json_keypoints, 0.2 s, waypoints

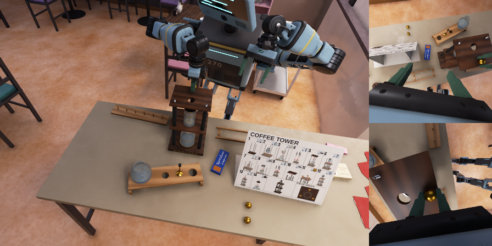R 497 -40 364, -1 0 -100, -97 -22 1, 28. L 451 198 471, 43 -6 -90, -16 -99 -1, 87. Base. Camera 1260 225 993, -62 -24 -74, -41 91 5
{"right": {"points": [498.7, -39.6, 483.7, 520.8, -34.6, 363.4, 473.7, -45.4, 364.0]}, "left": {"points": [399.6, 205.1, 579.1, 442.3, 145.0, 470.5, 459.3, 250.2, 471.2]}, "base": [0.0, 0.0, 0.000]}

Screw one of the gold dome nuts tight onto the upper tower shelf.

{"right": {"points": [498.8, -39.1, 482.9, 518.5, -45.1, 362.7, 476.4, -34.6, 363.1]}, "left": {"points": [400.1, 205.0, 578.9, 442.9, 144.9, 470.2, 459.8, 250.1, 471.0]}}
